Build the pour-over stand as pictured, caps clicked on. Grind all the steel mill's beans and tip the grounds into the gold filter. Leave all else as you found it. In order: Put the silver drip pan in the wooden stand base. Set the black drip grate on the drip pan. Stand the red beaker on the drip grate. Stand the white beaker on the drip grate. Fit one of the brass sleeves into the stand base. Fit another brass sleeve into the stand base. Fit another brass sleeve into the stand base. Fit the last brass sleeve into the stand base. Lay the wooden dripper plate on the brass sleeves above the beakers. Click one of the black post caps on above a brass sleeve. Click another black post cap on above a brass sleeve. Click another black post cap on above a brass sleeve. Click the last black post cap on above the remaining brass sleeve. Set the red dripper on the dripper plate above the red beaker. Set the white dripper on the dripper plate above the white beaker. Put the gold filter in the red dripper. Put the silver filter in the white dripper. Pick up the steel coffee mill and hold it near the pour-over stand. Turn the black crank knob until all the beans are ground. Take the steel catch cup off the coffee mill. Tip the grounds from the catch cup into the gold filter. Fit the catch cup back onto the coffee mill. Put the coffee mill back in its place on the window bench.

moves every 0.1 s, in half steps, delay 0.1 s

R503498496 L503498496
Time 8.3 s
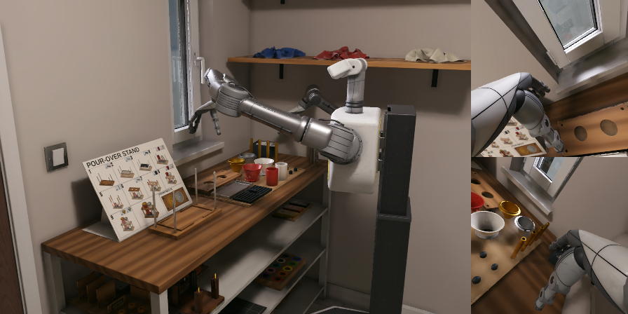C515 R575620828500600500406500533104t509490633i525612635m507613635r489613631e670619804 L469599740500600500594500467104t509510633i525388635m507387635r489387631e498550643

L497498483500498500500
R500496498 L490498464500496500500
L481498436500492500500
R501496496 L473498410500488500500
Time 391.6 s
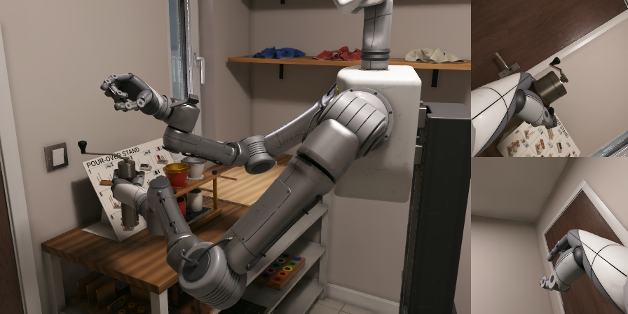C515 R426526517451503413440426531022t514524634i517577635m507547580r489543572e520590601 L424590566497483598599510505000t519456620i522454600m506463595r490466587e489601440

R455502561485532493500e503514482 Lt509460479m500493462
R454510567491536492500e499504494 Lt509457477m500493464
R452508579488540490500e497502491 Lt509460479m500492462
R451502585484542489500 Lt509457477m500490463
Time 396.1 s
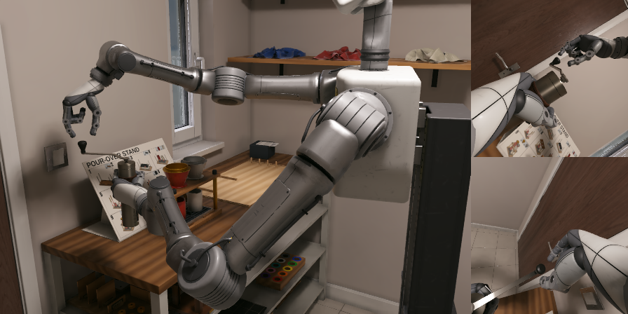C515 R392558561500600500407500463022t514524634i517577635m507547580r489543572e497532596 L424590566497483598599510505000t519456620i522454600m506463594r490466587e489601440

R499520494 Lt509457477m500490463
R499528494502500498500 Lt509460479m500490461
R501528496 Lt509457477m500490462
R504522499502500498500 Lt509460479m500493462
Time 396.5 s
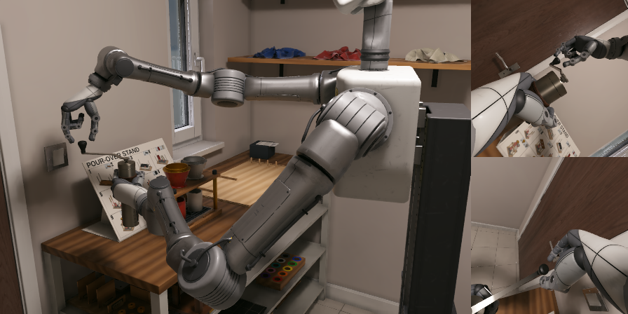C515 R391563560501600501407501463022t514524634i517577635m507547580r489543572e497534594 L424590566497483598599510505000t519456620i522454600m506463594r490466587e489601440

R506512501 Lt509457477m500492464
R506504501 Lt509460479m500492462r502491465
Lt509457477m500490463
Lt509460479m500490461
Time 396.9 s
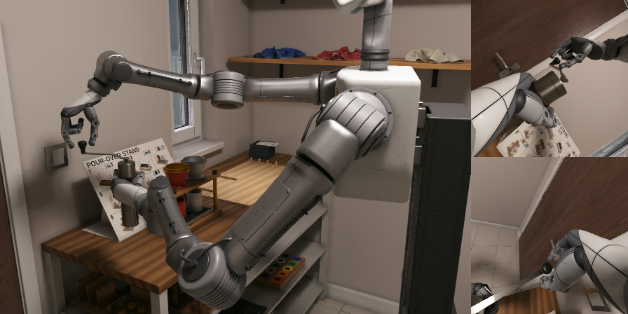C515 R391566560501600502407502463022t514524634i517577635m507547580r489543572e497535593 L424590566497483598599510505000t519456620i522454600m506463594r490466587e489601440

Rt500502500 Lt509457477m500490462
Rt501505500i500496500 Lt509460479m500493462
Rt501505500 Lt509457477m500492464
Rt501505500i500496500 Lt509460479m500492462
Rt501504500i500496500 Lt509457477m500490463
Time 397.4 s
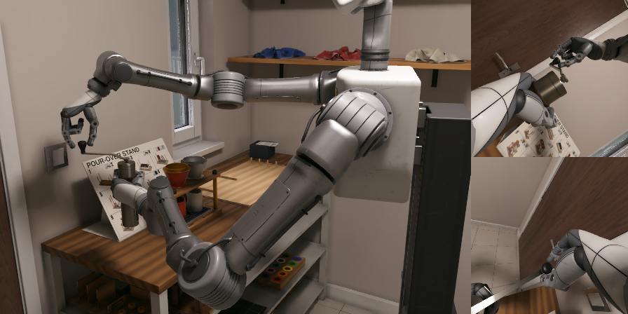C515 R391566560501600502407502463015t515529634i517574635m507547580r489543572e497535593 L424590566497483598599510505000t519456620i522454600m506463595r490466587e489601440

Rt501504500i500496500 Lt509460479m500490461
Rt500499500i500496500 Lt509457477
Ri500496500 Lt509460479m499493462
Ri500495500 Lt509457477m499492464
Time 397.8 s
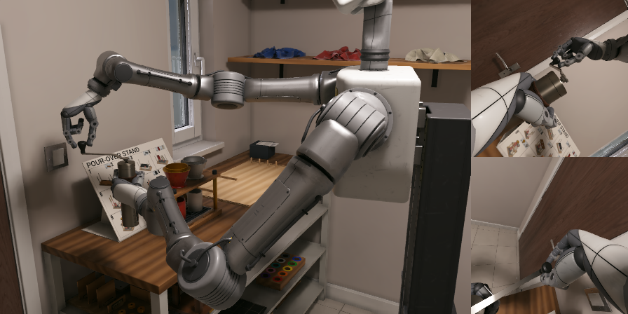C515 R391566560501600502407502463013t515529634i517570635m507547580r489543572e497535593 L424590566497483598599509505000t519456620i522454600m506463594r490466587e489601440

Ri500495500 Lt509460479m500492462
Ri500495500 Lt509457476m500490463
Rt501507499i501494498r500500499 Lt509460479m500490461
Rt501513497i501489496m500500497r500500497 Lt509457477m500490462
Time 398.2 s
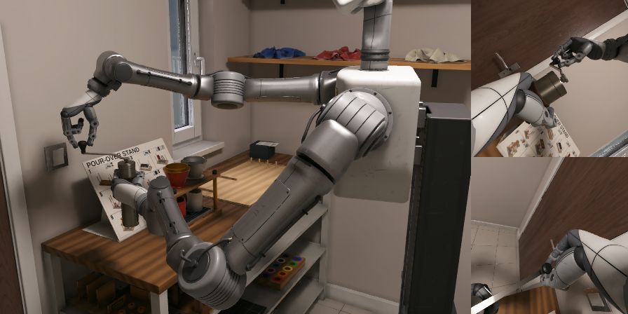C515 R391565560501600502407502463011t515529634i517565636m507547580r489543571e497535593 L424590566497483598599510505000t519456620i522454600m506463594r490466587e489602440

Rt501512497i501491496 Lt508460479m500493462
Rt501512497i502490497m500500496r500500497 Lt509457477m500492464
Rt501511497m500500497r500500497 Lt509460479m500492462
Rt501511498i502489497m500500497r500500497 Lt509457477m500490463
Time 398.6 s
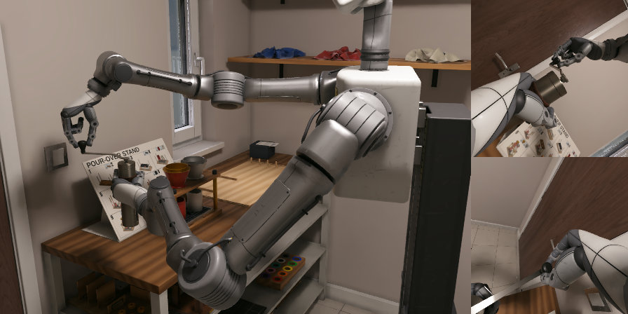C515 R391566560501600502407502463009t515531634i517565635m507547576r489543567e497535593 L424590566497483598599510505000t519456620i522454600m506463594r490466587e489602440

Rt500512497i501488496m500500497r500500497 Lt509460479m500490461
Rt501512497m500500497r500501497 Lt509457477m500490462
Rt501513497m500500497r500501497 Lt509460479m500493462
Rt501513497i502488496m500500497r500501497 Lt509457477m500492464r501491465
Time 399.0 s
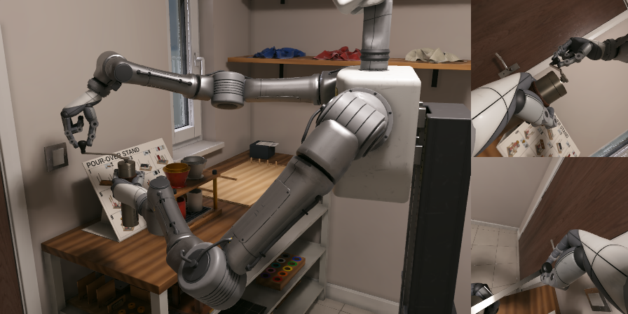C515 R391566560501600502407502463009t515531634i517565635m507547573r489544564e497535593 L424590566497483598599510505000t519456620i522454600m506463594r490466587e489602440

Rt501511498i502490497 Lt509460479m500492462
Rt500504499i500496499m500500501r500500501 Lt509457477m500490463
Rt500499500i499500500 Lt509460479m500490461
Ri500501500 Lt509457477m500490462
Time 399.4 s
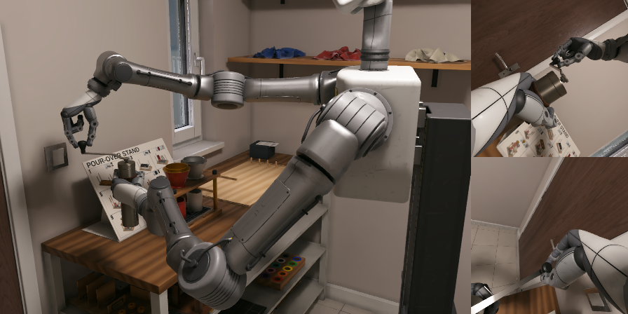C515 R391566560501600502407502463010t515530634i517566635m507547571r489545562e497535593 L424590566497483598599510505000t519456620i522454600m506463595r490466587e489602440

Rt500499500 Lt509460479m500493462
Ri500501500 Lt509457477m500492464r502491466
Rt500498500i500502500 Lt509460479m500492462
Rt499496499i499504499 Lt509457477m500490463
Rt500497500m500500501r500500501 Lt509460479m500490461
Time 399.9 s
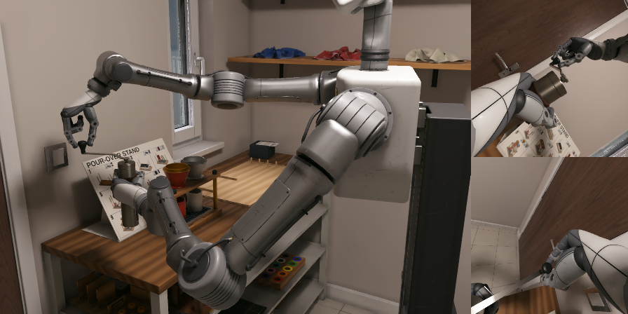C515 R391566560501600502407502463014t515528634i517568636m507548572r489545563e497535593 L424590566497483598599510505000t519456620i522454600m506463594r490466587e489602440

Rt500499500i500504500m500500502r500499504 Lt509457477m500490462
Rt500502500m500500502r500499506 Lt509460479m500493462
R506496499m500500502r500499505 Lt509457477m500492464
Rt500502500m500500506r500500504 Lt509460479m500492462
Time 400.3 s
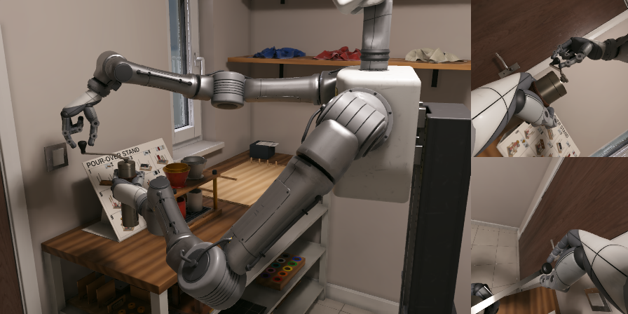C515 R391566560501600502407502463018t515526634i517572635m507547574r489544567e497535593 L424590566497483598599510505000t519456620i522454600m506463594r490466587e489602440

R508496499t501505500i500496500 Lt509457477m500490463
Lt509460479m500490461
Rt501504500i500496500 Lt509457477m500490462
Rt500499500i500496500 Lt509460479m500493462
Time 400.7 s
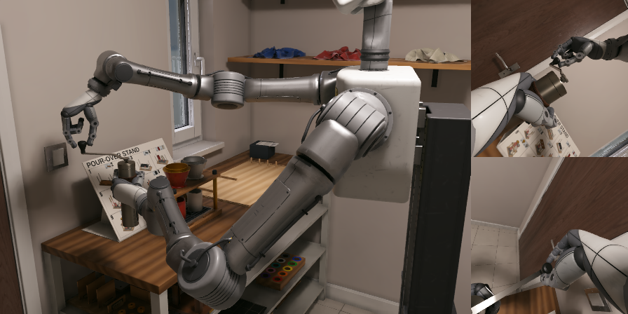C515 R391565559501600502407502463012t515530634i517570635m507547580r489544571e497535593 L424590566497483598599509505000t519456620i522454600m506463594r490466587e489601440

Ri500496500 Lt509457477m500492464
Rt500504499i500497499 Lt509460479m500492462r503491466
Rt501512497i501491497m500500498r500500498 Lt509457477m500490463
Rt501518495i502485494m500500496r500500497 Lt509460479m500490461
Rt502519495i503483494r500500497 Lt509457477m500490462
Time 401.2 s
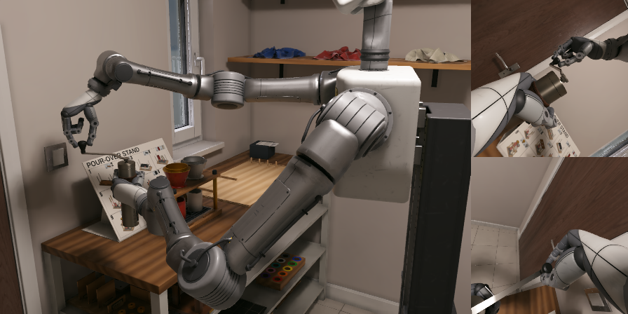C515 R391565559501600502407502463010t515531634i517567635m507548579r489544570e497535593 L424590566497483598599510505000t519456620i522454600m506463594r490466587e489602440

Rt502518495m500500497r500500497 Lt509460479m500493462
Rt501518495m500500497r500500497 Lt509457477m500492464
Rt501518495m500500497r500500497 Lt509460479m500492462
Rt501518495m500500497r500501497 Lt509457477m500490463
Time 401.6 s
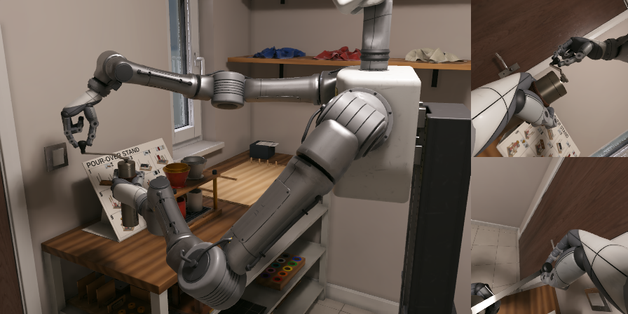C515 R391565559501600502407502463009t515532634i518566635m507548574r489544566e497535593 L424590566497483598599510505000t519456620i522454600m506463594r490466587e489602440

Rt501518495m500500497r500501497 Lt509460479m500490461
Rt501518495m500500497r500501497 Lt509457477
Rt501518495m500500497 Lt509460479m499493462
R506496503t501518495m500501497r500501498 Lt509457477m499492464r502491465
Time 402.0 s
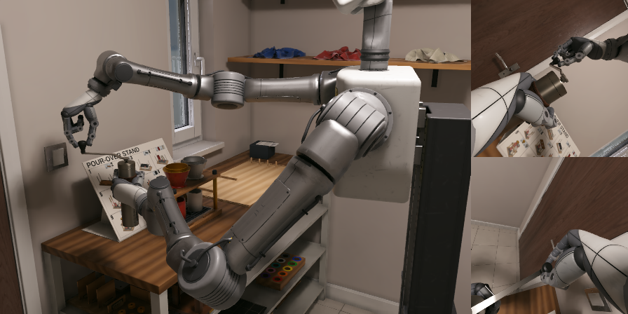C515 R391565559501600502407502463009t515532634i518567635m507548571r489545562e497535593 L424590566497483598599510505000t519456620i522454600m506463594r490466587e489602440

R511498520t501518495e502496511 Lt509460479m500492462
R521498544t502518495r500502499e509500538 Lt509457477m500490463
R538498572t501517495 Lt509460479m500490461
R557496589500500500500t501517495 Lt509457477m500490462
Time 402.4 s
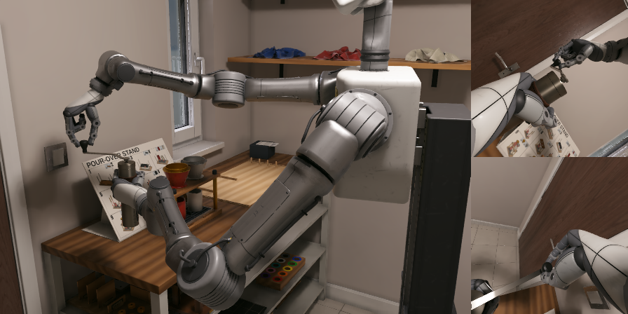C515 R393565563501600502407502463009t516532634i518567635m507549568r489546560e498535598 L424590566498483599599510504000t519456620i522454600m506463594r490466587e488601440

R576498587t501516495 Lt509459479m500493462
R589496573t501516495 Lt509457477m500492464
R600496554t501516495 Lt509459479m500492462
R607496537t501516495 Lt509456476m500490463
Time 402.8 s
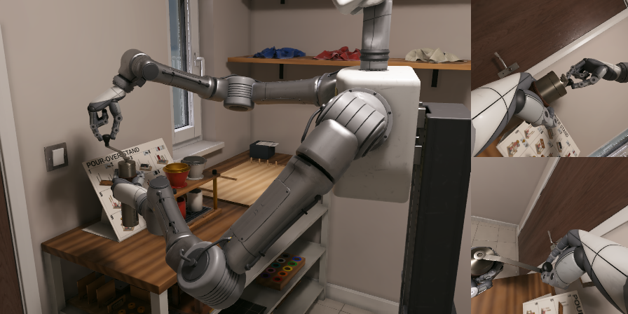C515 R406565580500600502407501463009t516533634i518567635m507549568r489547560e508541620 L424590566498483599599510504000t519456621i522454600m506463594r490466587e489601440

R611498518t501516495 Lt509459479m500490461
R612498499t501516495 Lt509456476m500490462
R609498479t501516495 Lt509459479m500493462
R604498464t501516495e535510533 Lt509456476m500492464
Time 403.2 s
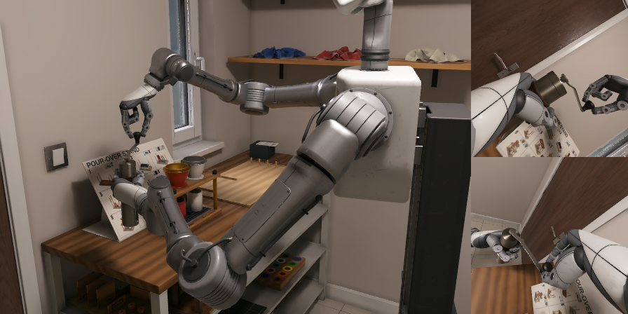C515 R428565584500600502407501463009t516533634i517568635m507549568r489547560e521548636 L424590566498483599599511504000t519456621i522454600m506464594r490466587e489602440

R583498456t501516495 Lt509459479m500492462
R558496457t501516495i502483494 Lt509456476m500490463
R532496471t501516495i502482494 Lt509459479m500490461
Rt501516495 Lt509456476m500490462
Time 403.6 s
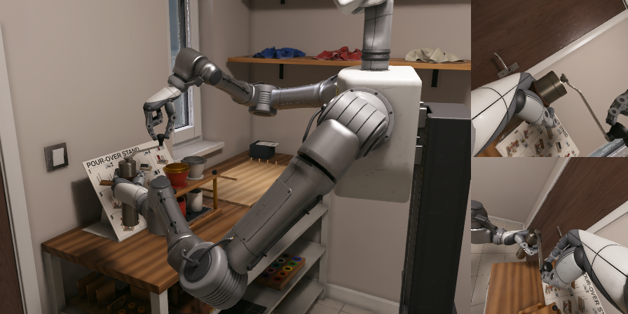C515 R446565576500600502407501463009t516533634i517568635m507549568r489547560e527550642 L424590566498483598599510504000t519456621i522454600m506463594r490466587e489602440

Rt501516495 Lt509459479m500493462
R504496499t501516495 Lt509456476m500492464
Rt501516495 Lt509459479m500492462
Rt501516495 Lt509456476m500490463
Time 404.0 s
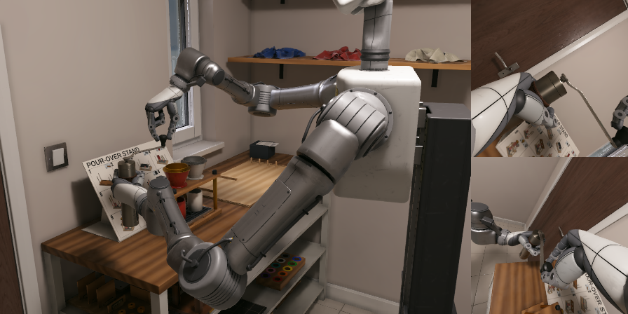C515 R447565575501600502407502463009t516533634i516568635m507549568r489547560e527550641 L424590566498482598599510504000t519456621i522454600m506463594r490466587e489602440

Rt501516495 Lt509459479m500490461
Rt500516495 Lt509456476m500490462
Rt500516495 Lt509459479m500493462r501491466
Rt500516495 Lt509456476m500492464
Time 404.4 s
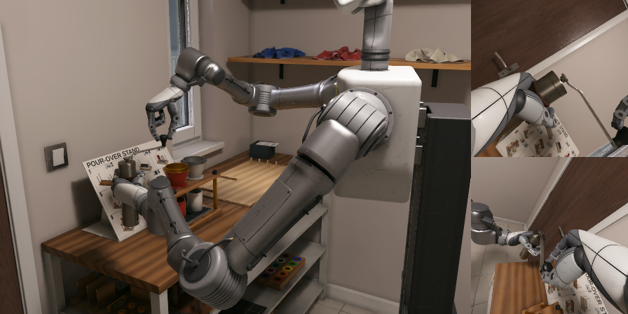C515 R447565575501600502407502463009t516533634i516568635m507549568r489547560e527550641 L424590566498482598599510504000t519456621i522454600m506464594r490466587e489602440

Rt500516495 Lt509459479m499492462
Rt500516495 Lt509456476m499490463
Rt500516495 Lt509459479m500490461
Rt500516495 Lt509456476m500490462
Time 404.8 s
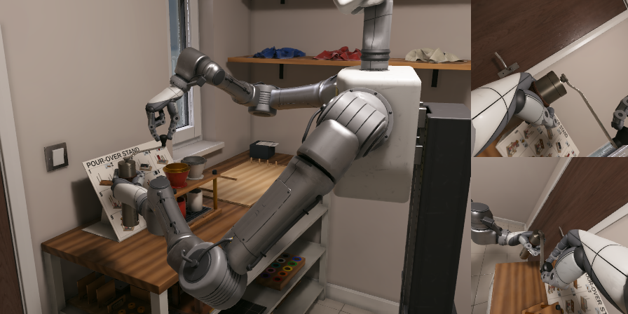C515 R447565575501600502407502463009t516533634i516568635m507549568r489547560e527550641 L424590566498482598599510504000t519456621i522454600m506464594r490466586e489602440

Rt500516495 Lt509459479m500493462
Rt500516495 Lt509456476m500492464r502491466
R515498484t500516495 Lt509459479m500492462
R533500465t500516495 Lt509456476m500490463
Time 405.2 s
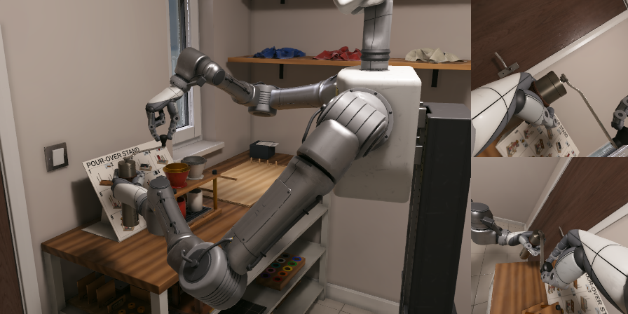C515 R447565575501600502407502463009t516533634i516568635m507549568r489547560e527550641 L424590566498482598599510504000t519456621i522454600m506464594r490466586e489602440

R545500439t500516495 Lt509459479m500490461
R549498415t499516495 Lt509456476m500490462
R540498397t499516495 Lt509459479m500493462
R524500388t499516495 Lt509456476m500492464
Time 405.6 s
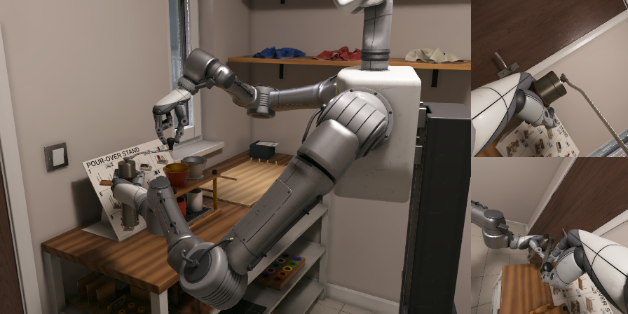C515 R454566564501600502407502463009t516533634i516568635m507549568r489547560e524552639 L424590566498482598599510504000t519456621i522454600m506464594r490466586e489602440

R503500389t499516495 Lt509459479m500493463
R485498390t499516495 Lt509456476m500492464
R467498397t499516495 Lt509459479m500493463
R452498404t499516495 Lt509456476m500492464
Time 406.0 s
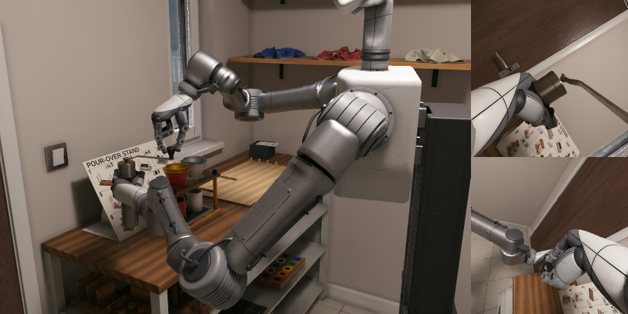C515 R454566539502600503407502463009t516533634i516568635m507549568r489547560e509551619 L424590566497483598599509504000t519456621i522454600m506464594r490466586e489601440

R436498416t499516495 Lt509459479m499493463
R423498430t499516495 Lt509456476m499492464
R426498450t499517495 Lt509459479m500493463
R436496470t499517495 Lt509456476m500492464r503491466
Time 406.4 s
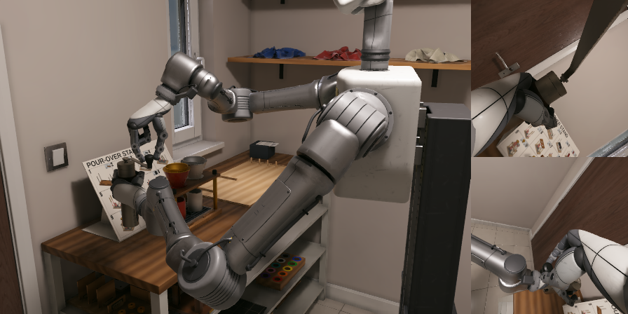C515 R442567524502600503407503463009t516532634i517567635m507549568r489547560e502548606 L424590566498483598600509504000t519456621i522454600m506464594r490466586e489601439

R461496489t499517495 Lt509459479m500493463
Rt499517495 Lt509456476m500492464
Rt499517495 Lt509459479m500493463
Rt499518495 Lt509456476m500492464
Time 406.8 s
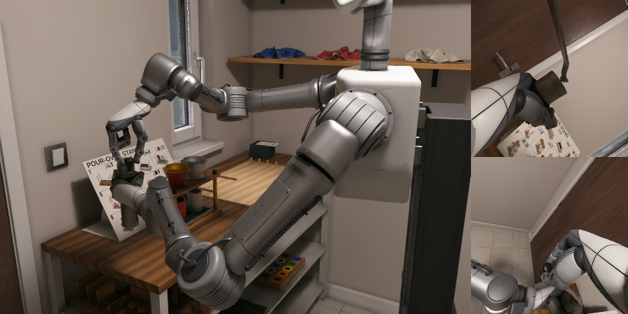C515 R433567519502600502407503463010t515532634i517567635m507549568r489547560e499546599 L423590566498483598599509504000t519456621i522454600m506464594r490466586e488601439

R502496502t499518495 Lt509459479m500493463
Rt499518495 Lt509456476m500492464
Rt499518494 Lt509459479m500493463
Rt499518494 Lt509456476m500492464
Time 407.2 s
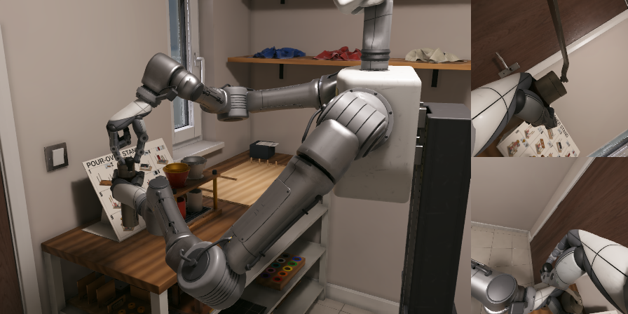C515 R433567519501600502407502463010t515532634i517567635m507549568r489547560e499546599 L424590566498483599599509504000t519456621i522454600m506464594r490466586e488601439

Rt499518494 Lt509459479m500493463
R486496500t499518495 Lt509456476m499492464
R453498492t499518495 Lt509459479m499493463r502491466
R412498495t499518495 Lt509456476m500492464
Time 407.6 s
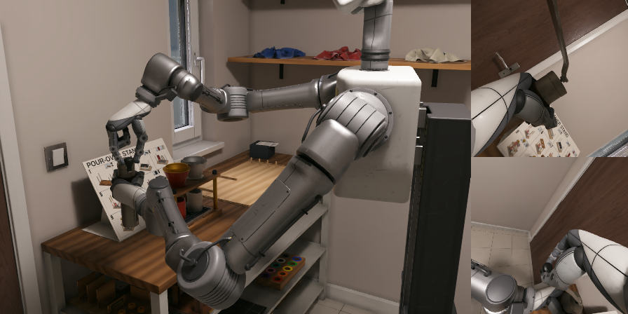C515 R432567519501600502407502463010t515532634i517567635m507549568r489547560e499546599 L424590566498483599599509504000t519456621i522454600m506464594r490466586e488601439

R374498512t499518494 Lt509459479m500493463
R358496544t499518494i503484494 Lt509456476m500492464
R365494584t499519494 Lt509459479m500493463
R392492619t499519494 Lt509456476m500492464
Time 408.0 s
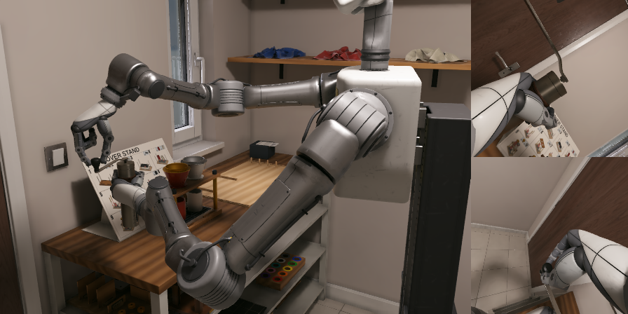C515 R404567523503600502407504463010t515531634i517566635m507549568r489547560e495536583 L423590566498483598600509503000t519456621i522454600m506464594r490466586e488601439

R425492647t499519495i502485495 Lt509459479i498498456m500493463
R461490664t499519495e502474535 Lt509456476m500492464
R501490669t498519495 Lt509459479m500493463
R542492662t498518494 Lt509456476m500492464
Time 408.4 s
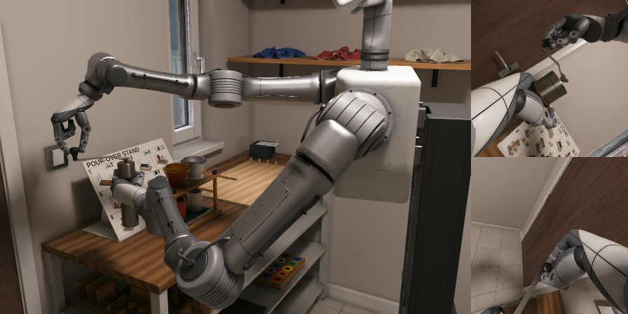C515 R390566552502600502407503463010t515531634i517566635m507549568r489547560e496532591 L424590566498483599600509503000t519456621i522454600m506464594r490466586e488600440

R581494648t498518494 Lt509459479m500493463
R615494622t498518494e573544661 Lt509456476m500492464
R642494590t498517495e589542652 Lt509459479m500493463
R658494550t498517495i503483494e593536628 Lt509456476m500492464
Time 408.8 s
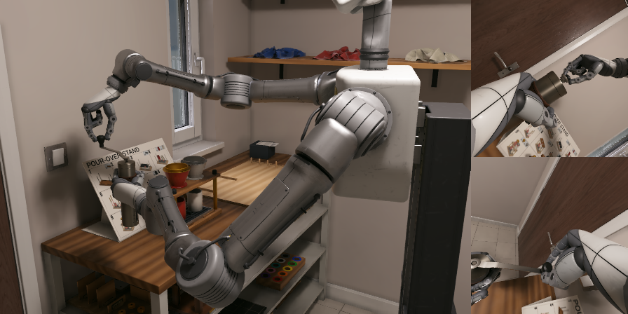C515 R404565578500600502407501463009t516532634i517567635m507549568r489547560e506539618 L424590567498484599599510503000t519456621i522454600m506464594r490466586e488601439

R667496511t498516495 Lt509459479m500493463
R662498468t498516495 Lt509456476i499498457m500492464
R651500429t498516495 Lt509459479m500493463
R626502394t498516495 Lt509456476m499492464
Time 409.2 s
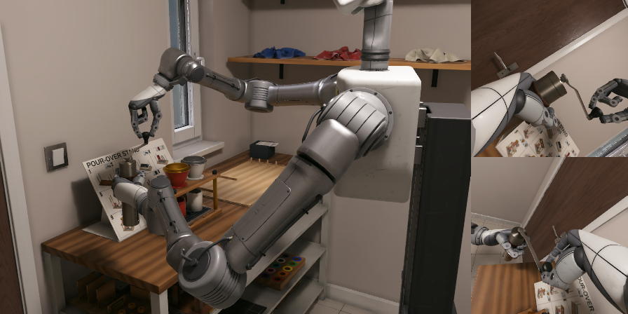C515 R440565581499600502407500463009t516533634i518568635m507549568r489547560e527548643 L424590567498483599599510504000t519456621i522454600m506464594r490466586e489602440

R597502365t498516495 Lt509459479m499493463
R562502344t498516495 Lt509456476m500492464
R523502335t498516495 Lt509459479m500493463
R482500338t498516495 Lt509456476m500492464
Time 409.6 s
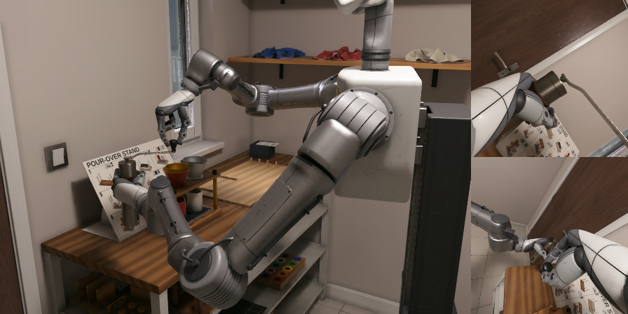C515 R457566557500600502407501463009t516533634i518568635m507549568r489547560e521550636 L424590566498483598599510504000t519456621i522454600m506464594r490466586e489602440

R444500348t498516495 Lt509459479m500493463
R410500368t498516495 Lt509456476m500492464
R378498395t498517495 Lt509459479m500493463
R359498434t498517495 Lt509456476m500492464
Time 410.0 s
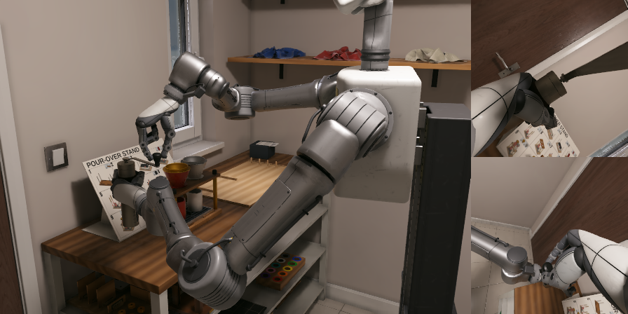C515 R443567524503600503407503463009t516532634i518567635m507549568r489547560e501545604 L424590566498482598599509504000t519456621i522454600m506464594r490466586e489602440

R346496475t499517495 Lt509459479m500493463
R345494517t499518494e477460421 Lt509456476m499492464
R350494557t499518494e482454432 Lt509459479m499493463
R368492594t499519494 Lt509456476m500492464
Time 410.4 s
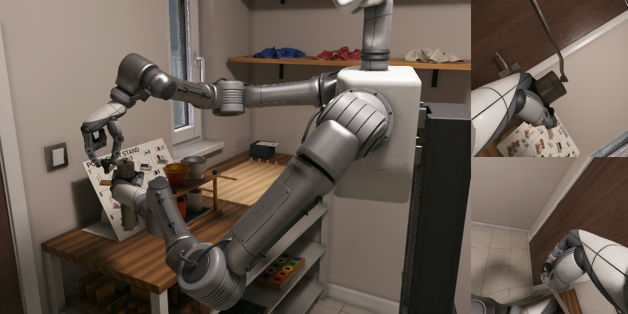C515 R411567520504600503407505463010t515531634i518566635m507549568r489547560e495536586 L423590566498483598600509504000t519456621i522454600m506464594r490466586e488601440

R394492628t499519494i501485495 Lt509459479m500493463r502491465
R428490652t499519494 Lt509456476m500492464
R468492667t499519494 Lt509459479m500493463r501488465
R511492666t499518494 Lt509456476m500492464
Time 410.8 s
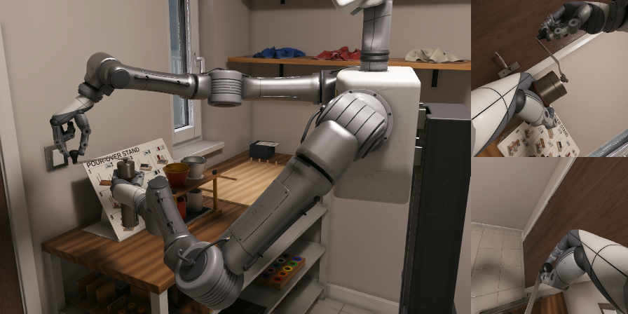C515 R390566545503600502407503463010t515531634i517566635m507549568r489547560e495531586 L424590566498483599600509503000t519456621i522454600m506464594r490466586e487601439

R551492661t499518494i503484494e540524643 Lt509459479m500493463
R588492644t499518495e559532663 Lt509456476m500492464r501489467
R622494615t499517495e579538662 Lt509459479m500493463
R632496578t499517495 Lt509456476m500492464
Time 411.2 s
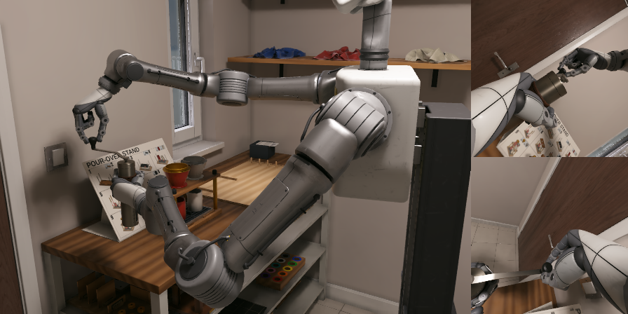C515 R402565577500600502407501463009t516532634i517567635m507549568r489547560e507538620 L424590567498484599599510503000t519456621i522454600m506464594r490466586e488601439

R619494537t498516495 Lt509459479m500493463
R587496511t498516495 Lt509456476m500492464
R543498499t498516495 Lt509459479m500493463
Rt498516495 Lt509456476m500492464
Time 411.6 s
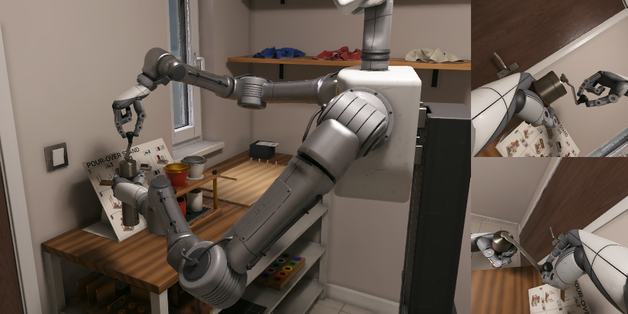C515 R422565584500600502407500463009t516533634i517568635m507549568r489547560e518542634 L424590566498483599599511504000t519456621i522454600m506464594r490466586e489602440

Rt498516495 Lt509459479m500493463
Rt498516495 Lt509456476m500492464r502489467
R506496499t498516495 Lt509459479m500493463
Rt498516495 Lt509456476m500492464
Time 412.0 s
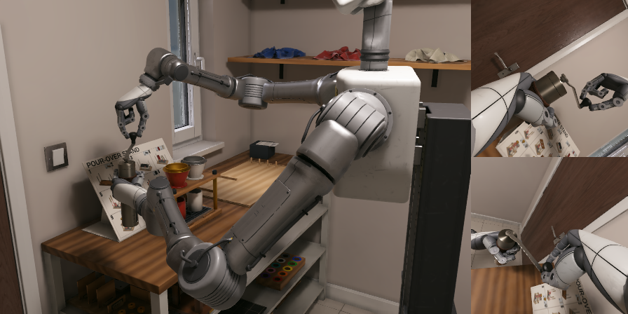C515 R422565584501600502407502463009t516533634i517568635m507549568r489547560e518543635 L424590566498483598599510504000t519456621i522454600m506464594r490466586e489602440

Rt498516495 Lt509459479m500493463
Rt498516495 Lt509456476m500492464
Rt498516495 Lt509459479m500493463
R514498498t498516495 Lt509456476m500492464
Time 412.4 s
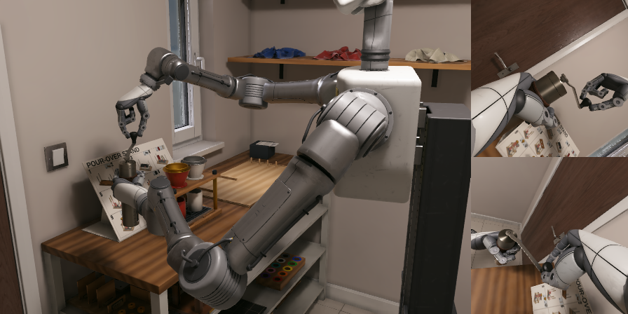C515 R423565584501600502407502463009t516533634i517568635m507549568r489547560e518543635 L424590566498483598599510504000t519456621i522454600m506464594r490466586e489602440

R549498497t498516495i503482494 Lt509459479m499493463
R592498486t498516495 Lt509456476m499492464
R629498458t498516495 Lt509459479m500493463
R640498423t498516495 Lt509456476m500492464
